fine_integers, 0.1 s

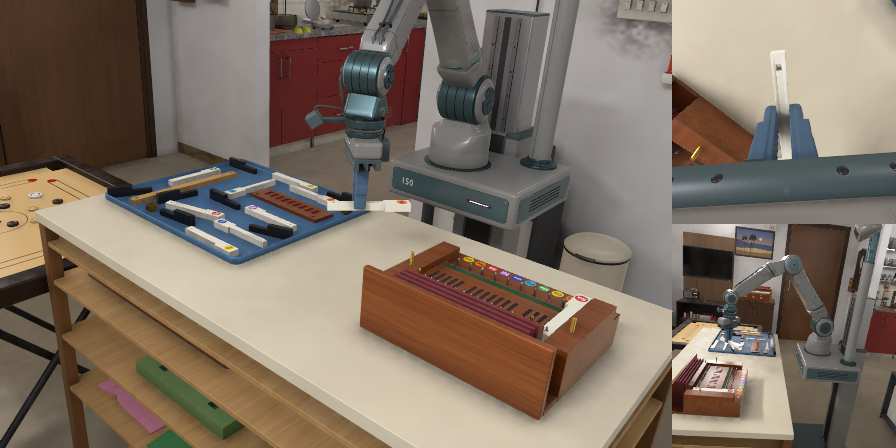R 571 106 150, 1 0 -100, -66 -75 0, 10. Base. Camera 1388 765 551, -69 -60 -39, -67 74 4
57138,10621,14959,29408,-11049,161,1033,0,0,0

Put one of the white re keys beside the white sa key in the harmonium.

57224,16918,15224,30081,-9250,83,0,0,2,-2
